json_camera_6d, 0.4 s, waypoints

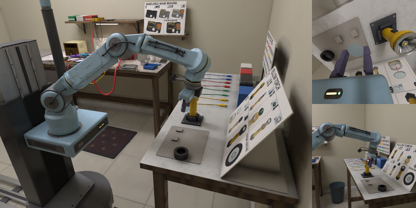R 132 1 923, -11 82 57, 47 -46 75, 38. Base. Camera 533, -4 -90 -44
{"arm": {"position": [0.132, 0.001, 0.923], "rotation": [-0.874, -0.352, 0.335, 0.473, -0.460, 0.751], "gripper": 0.038}, "base": [0.000, 0.000, 0.000]}

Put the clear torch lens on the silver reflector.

{"arm": {"position": [0.155, -0.081, 0.949], "rotation": [-0.967, -0.157, 0.201, 0.251, -0.444, 0.860], "gripper": 0.035}, "base": [0.000, 0.000, 0.000]}
